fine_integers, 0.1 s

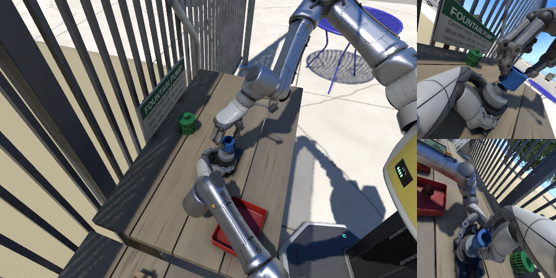R 594 -193 128, -1 0 -100, 86 50 -1, 34, tips 14 25 134, 26 76 136, 7 74 135, -11 47 60. L 602 -185 34, -67 -62 -41, -68 73 0, 69, tips 12 -9 134, 26 -94 136, 8 -93 135, -11 -47 60. Camera 604 349 729, 7 -67 -74, -100 -9 -1
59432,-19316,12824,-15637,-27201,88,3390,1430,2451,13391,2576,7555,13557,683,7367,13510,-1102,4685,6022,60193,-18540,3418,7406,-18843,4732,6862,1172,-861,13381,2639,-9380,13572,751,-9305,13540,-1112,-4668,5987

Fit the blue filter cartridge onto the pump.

59548,-19219,12313,-15668,-27200,2,1904,1425,3735,13117,2486,6898,13431,672,6723,13313,-1159,4691,6015,60196,-18554,3401,7400,-18831,4739,5402,1272,-4562,12782,2493,-7553,13452,697,-7378,13144,-1107,-4616,6012
